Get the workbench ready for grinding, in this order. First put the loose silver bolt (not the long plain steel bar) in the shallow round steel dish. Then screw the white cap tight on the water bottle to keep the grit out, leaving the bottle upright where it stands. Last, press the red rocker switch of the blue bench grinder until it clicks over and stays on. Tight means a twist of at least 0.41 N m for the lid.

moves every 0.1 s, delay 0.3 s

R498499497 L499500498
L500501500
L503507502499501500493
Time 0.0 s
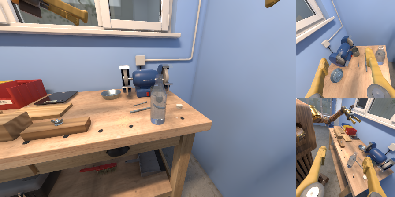C523 R555476300406527522522500597100e592428216 L444473351568529567567513427100e366505266

L509517507498501501500
L516529512497502502493
L523540517496502502500
L528549520495503503494
L531554522495503503500
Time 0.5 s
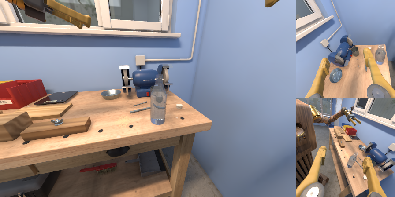C523 R555476300406527522523500597100e592428216 L445477353568530567566512426090e366505266

L532556523495503503493
L532557524495503503500
L532557523494503503494
L531557523494503504500
L531557523494503504493
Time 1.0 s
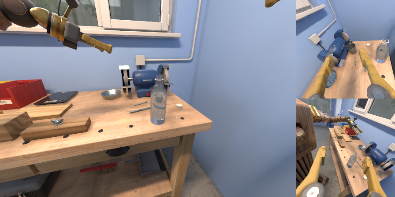C523 R555476300406527522523500597100e592428216 L458496362569537562563510423073e366499272

L531557523494502504500
L531557524495502504494
L532557522495503503500
L534557520494504503493
L535558519493504503500
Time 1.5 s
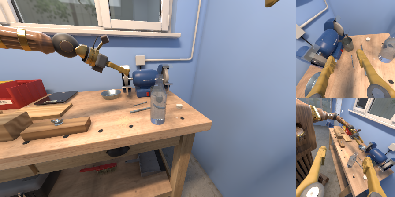C523 R555476300406527522523500597100e592428216 L471520373570546555560506420057e372483288

L535558521494503503495
L532555521494503504500e593493552
L530551520495502503500e597498545
L525541515496502503500e588502535
L519529511
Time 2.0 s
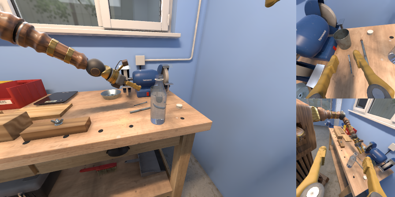C523 R555476300406527522523500597100e592428216 L484543383570553548555502417042e393472308

R499499498 L512517505499500501500
L505508501499500501497
L501503498
hold
hold
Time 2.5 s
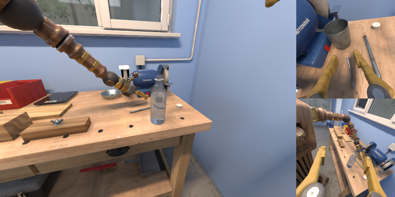C522 R557473301406527522523500597100e594425216 L495555390570557543553500415042e418470320

hold
hold
hold
hold
hold
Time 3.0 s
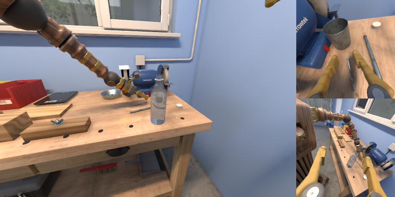C523 R555476300406527522523500597100e592428216 L493558390569558543553500415039e418473320

hold
L497500495
hold
hold
hold
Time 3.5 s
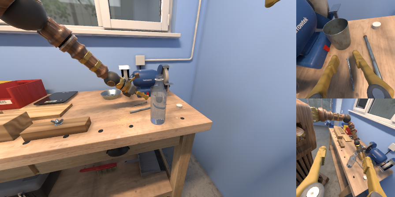C523 R555476300406527522522500597100e592428216 L493558390569558543553500415039e418473320

L498500496500499500496
L499503496
L500507497500499500488
L501514497500500500500
L502519497501500500496
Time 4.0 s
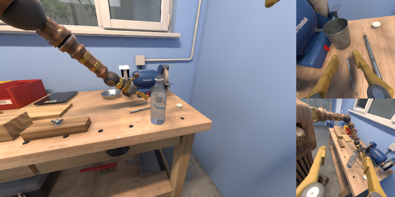C523 R555476300406527522522500597100e592428216 L493558389569558543553500415035e418473320

L501521497
L500520496500500500500
L499514497
L499509496500500500500
L499504496
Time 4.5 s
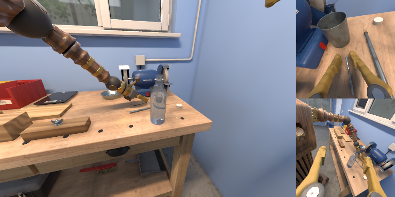C522 R557473301406527522523500597100e594425216 L496561390570558543552500415022e422474321

hold
hold
L498502496500499500490
L498502496500499500490
L498502496500499500490
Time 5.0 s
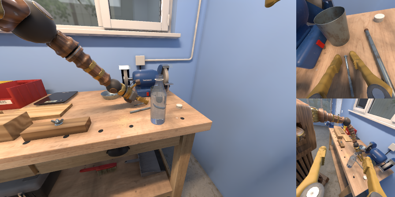C523 R555476300406527522522500597100e592428216 L494567390570557543552500415022e422480321

L498502496500500500487
hold
L499501495
hold
L498505495499499501500
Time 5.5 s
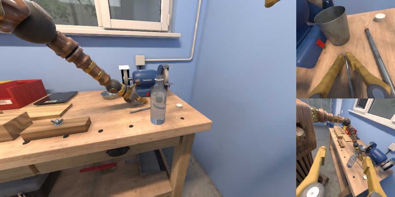C523 R555476301406527522522500597100e592428216 L494567390570557543552500415004e421480321

hold
Le515514503
Le509519502
L498505495e505523501
Le504523500
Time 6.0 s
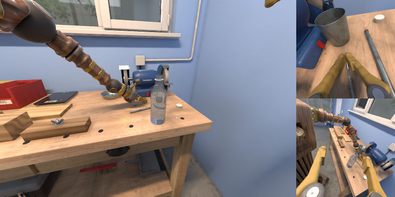C523 R555476300406527522522500597100e592428216 L494566390570557543552500415000e421480321

Le505523500
L498505496e508520500
L498505497e511519501
Le513518502
hold
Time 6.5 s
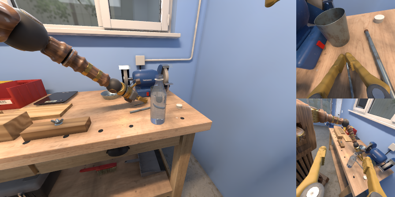C523 R555475301406527522522500597100e592428216 L494566390570557543552500415000e416485319

L498504498e514516502
Le514517502
hold
Le514517502
R500500499
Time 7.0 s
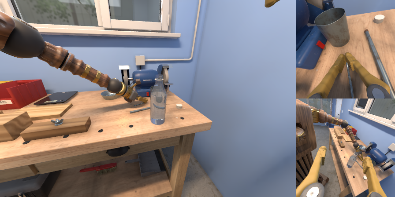C523 R555476301406527522522500597100e592428216 L494566390570557543553500415000e412489318

Le513518501
L495504498500498501500
L491504498500495501500
L485504498500490501500
L477504497500486501500
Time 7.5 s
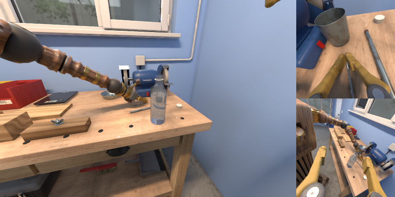C523 R555476301406527522522500597100e592428216 L494566390570557543553500415000e411492317

L472504496500481500500
L468504495500478500500
L466504493499477501500
L466504491499476501500e508488505
L466504488499476501500
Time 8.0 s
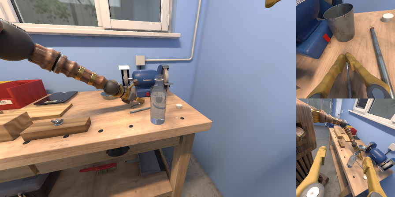C523 R555476301406527522522500597100e592428216 L488566390562556554566500425000e407491315

L467504487499475501500
L467504485499475501500
L468504483499475501500
L469504480499476501500
L471504479499476501500
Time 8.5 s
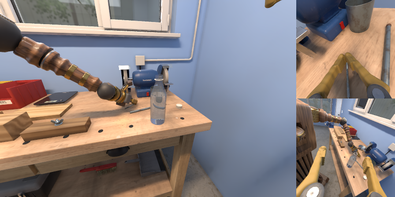C522 R557473301406527522523500597100e594426217 L479563387542556571586500450000e405483315

L472504477499476501500
L474504476499475501500
L475504474499475501500
L477504472499476501500
L479504470499476501500
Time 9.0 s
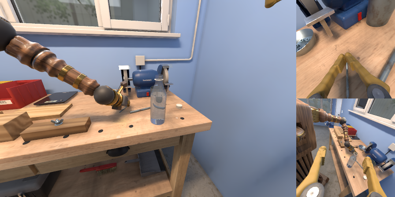C523 R555476301406527522522500597100e592429216 L466566379517556581598500480000e400485313

L482504469499477501500
L487504466499480501500
L492504463499484501500
L498504458499490500500
L503504455499494500500
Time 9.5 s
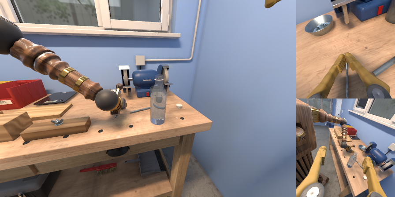C523 R555476301406527522522500597100e592429216 L459566369490556582599500512000e403487314

L507504453
L508504452
L509504452
L509504452
L509504454
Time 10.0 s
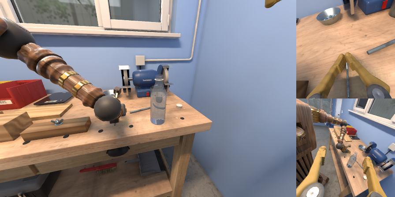C523 R555476301406527522522500597100e592429216 L460566353481556580597499524000e408490316

L508504458
L506504466
L504504475
hold
L500504492499500500524
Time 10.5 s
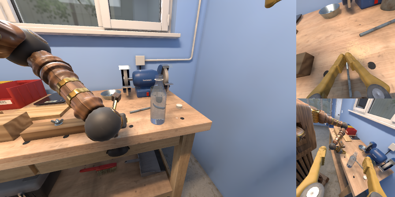C523 R555476301406527522522500597100e592429216 L464566336480556580597499524000e415495318

hold
hold
L498502498499500501500
hold
hold
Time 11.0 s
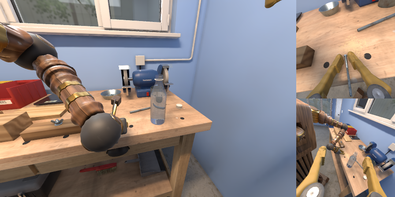C523 R555476300406527522522500597100e592428216 L466567331481557580597499524022e419498318

L496502499
L496500499
L496497498
L497493495
L500489490
L504488481
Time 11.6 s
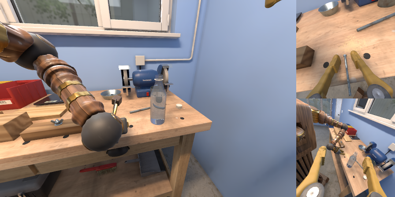C522 R557473301406527522523500597100e594426217 L468564332481557580597500524029e421495319

L506490472
L508494466e539498508
L508497465e557484512
L506498471e559478511
L503498479e547481506
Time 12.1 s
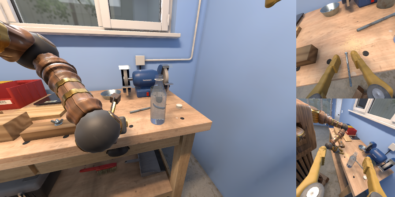C523 R555476301406527522522500597100e592428216 L466564328480557579597500524030e420498318

L500498488e527487503
Le513492501
hold
hold
hold
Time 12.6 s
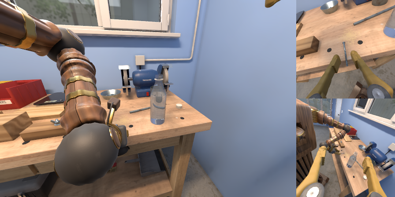C522 R557473301406527522523500597100e594426216 L471560317481558579597500523030e441491322

hold
hold
hold
L497497499
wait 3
L498498500
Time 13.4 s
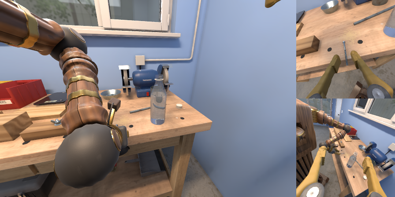C523 R555476301406527522522500597100e592428216 L469563316481558579597500524030e440493322

hold
hold
L498501499
L498503498
L498508497
L498511497501500500497
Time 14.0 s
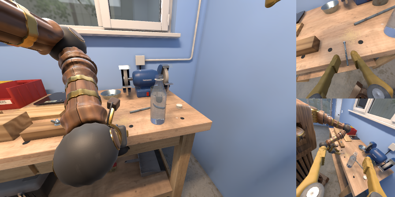C523 R555476301406527522522500597100e592428216 L469563316480558579597500524030e439493322

L498512498
L498512499
L498509499
L499506500
hold
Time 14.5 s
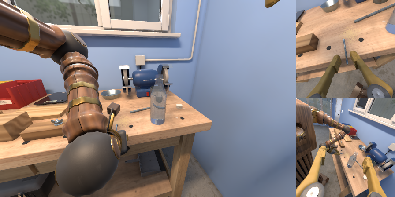C523 R555476301406527522522500597100e592428216 L468566316480557580597500524027e440496321

hold
L499500498
L499500498500500500473
hold
hold
hold
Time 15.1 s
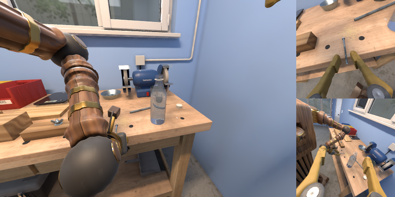C523 R555476301406527522522500597100e592428216 L468568316480557580597500524027e440497321

hold
hold
hold
hold
hold
hold
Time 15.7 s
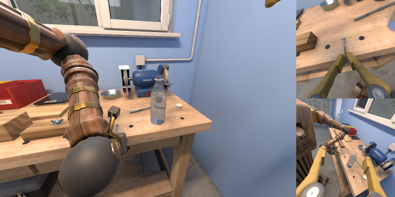C523 R555476301406527522522500597100e592428216 L468568316480557580597500524004e440497321

L500501497
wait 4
L499497498
L499492500
L497483507
L495475516
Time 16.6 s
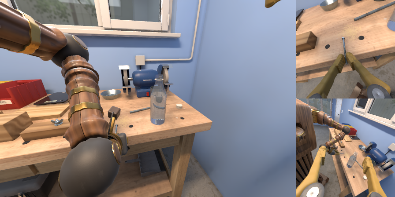C523 R555476301406527522522500597100e592428216 L468568316480557580597500524004e441497321

L491470530
L488468542
L483472553500500500500
L479478559499501500500
L474486564498501499500
